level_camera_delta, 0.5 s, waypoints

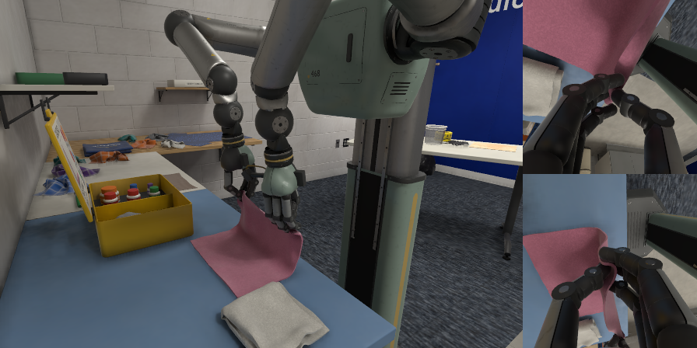R -50 290 791, 15 99 8, 84 -17 51, 0, tips 0 -7 145, 23 -3 143, 0 8 149, -23 -5 144. L 61 292 611, 15 98 9, 53 -16 84, 0, tips 0 11 143, 23 8 143, 0 -7 149, -23 4 143. Base. Camera 412, 0 28 96, 100 -1 0

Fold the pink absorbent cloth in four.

R500501502t500516492i500500500m500484493r500497499 L501500500500500500499t500489495i500500500m500515493r500500501 B500500500
